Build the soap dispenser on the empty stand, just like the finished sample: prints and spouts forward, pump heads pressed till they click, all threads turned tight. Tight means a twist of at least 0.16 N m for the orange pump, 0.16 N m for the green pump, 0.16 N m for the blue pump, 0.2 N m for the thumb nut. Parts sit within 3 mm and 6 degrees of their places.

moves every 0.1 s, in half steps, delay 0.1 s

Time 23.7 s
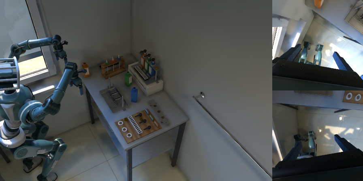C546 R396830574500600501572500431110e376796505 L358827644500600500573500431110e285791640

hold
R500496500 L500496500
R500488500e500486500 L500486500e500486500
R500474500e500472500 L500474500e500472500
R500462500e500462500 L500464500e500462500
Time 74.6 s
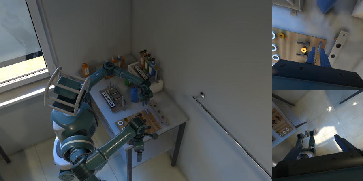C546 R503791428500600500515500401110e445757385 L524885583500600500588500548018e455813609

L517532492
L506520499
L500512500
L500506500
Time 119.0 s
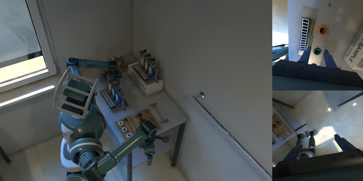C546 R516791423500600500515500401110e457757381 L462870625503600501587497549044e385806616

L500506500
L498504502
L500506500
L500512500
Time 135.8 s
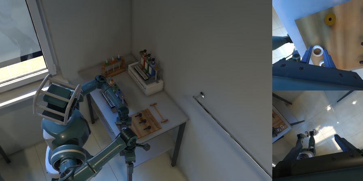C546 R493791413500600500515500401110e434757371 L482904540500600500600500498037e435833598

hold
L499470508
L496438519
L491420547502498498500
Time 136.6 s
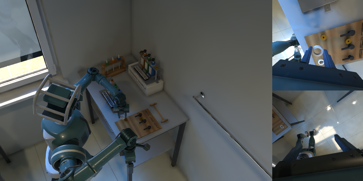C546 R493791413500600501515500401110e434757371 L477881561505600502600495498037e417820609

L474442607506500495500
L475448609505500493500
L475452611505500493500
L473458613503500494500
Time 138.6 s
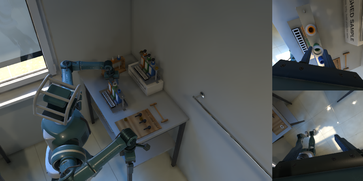C546 R493791413500600500515500401110e434757371 L461864624519598510598481497037e376809610

L500510502
L502508500
L504506502
L504506502
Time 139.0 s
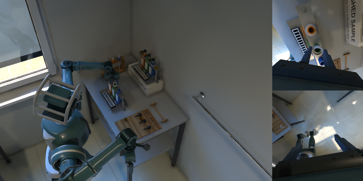C546 R493791413500600500515500401110e434757371 L462866624519598510598482498037e377809611

L502504502
L502504502500500502500
L502504500497500506500
L502506500493500511500
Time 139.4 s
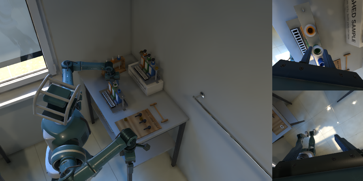C546 R493791413500600500515500401110e434757371 L462867625516598509599484498037e379809611

L500506500491500515500
L498508498490500519500
L498508500490500519500
L500510500491500515500
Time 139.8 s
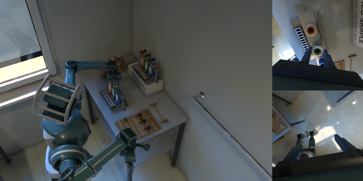C546 R493791413500600500515500401110e434757371 L462869624505600503600495499037e384810612

L500518500
L500526500
L500518500500500500500
L500506500
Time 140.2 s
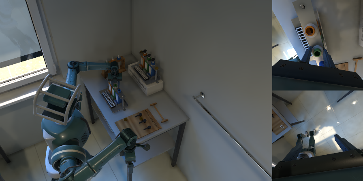C546 R493791413500600500515500401110e434757371 L462873624500600500600500499037e388811612

hold
hold
L500500500500500500510
L500500500500500500507
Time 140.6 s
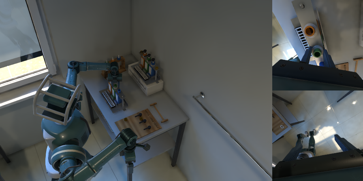C546 R493791413500600500515500401110e434757371 L462873624500600500600500499038e388811612

hold
hold
L500486500
L500462500
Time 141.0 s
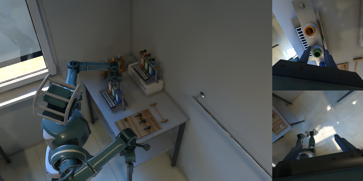C546 R493791413500600500515500401110e434757371 L462872624500600500600500499044e388811612

L505452485
L512462461
L521478430
L529496405
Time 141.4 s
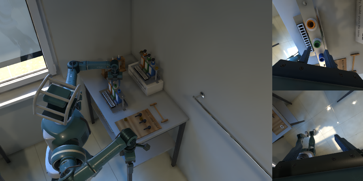C546 R493791413500600500515500401110e434757371 L464864616501600500600499499044e389811612

L534510392500500502506
L533518388
L533522388498500500500
L533526390e562512496
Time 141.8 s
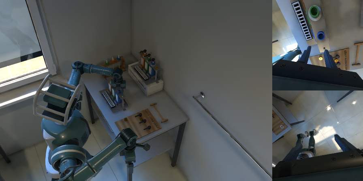C546 R493791413500600500515500401110e434757371 L471866595500600500600500499044e396813613

L533528390e571510491
L534530392
L531532390
L531536390
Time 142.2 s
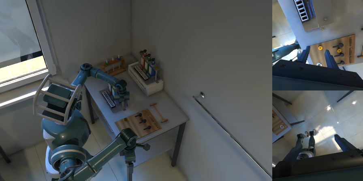C546 R493791413500600500515500401110e434757371 L479874569500600500600500499050e416817609

L532538392
L532540394
L530542397e584524452
L530546397
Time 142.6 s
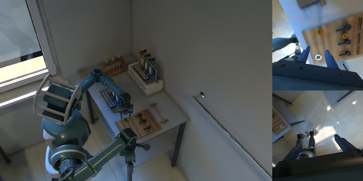C546 R493791413500600500515500401110e434757371 L485881548500600500600500499050e430822603

L529548407
L521548426
L515542448
L509532473
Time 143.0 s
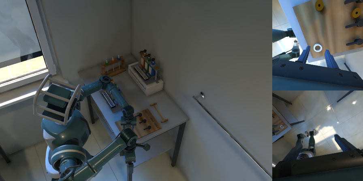C546 R493791413500600500515500401110e434757371 L490892529500600500600500499050e446828591

L503522490
L500512498
L500506500
hold
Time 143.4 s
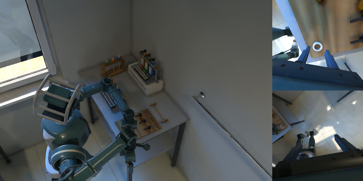C546 R493791413500600500515500401110e434757371 L491896527500600500600500499050e448831588

hold
L500500500
hold
hold
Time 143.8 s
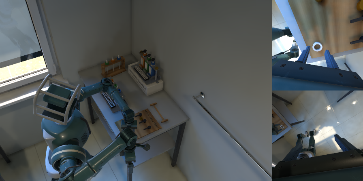C546 R493791413500600500515500401110e434757371 L491896527500600499600500499050e448831588

L500520500500502500500
L498538500
L498538500
L500526498
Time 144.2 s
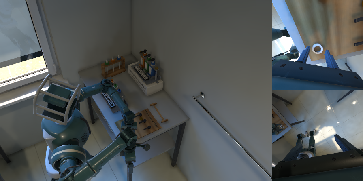C546 R493791413500600500515500401110e434757371 L491901527500600499600500498050e447833588

L500514500
hold
hold
L500500500500500500481
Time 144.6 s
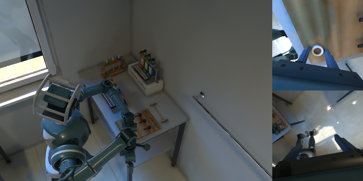C546 R493791413500600500515500401110e434757371 L491904527500600500600500498050e447835587

hold
hold
hold
hold
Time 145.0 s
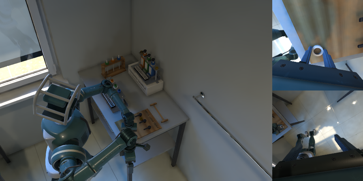C546 R493791413500600500515500401110e434757371 L491904527500600500600500498037e447835587

hold
hold
hold
L499478508
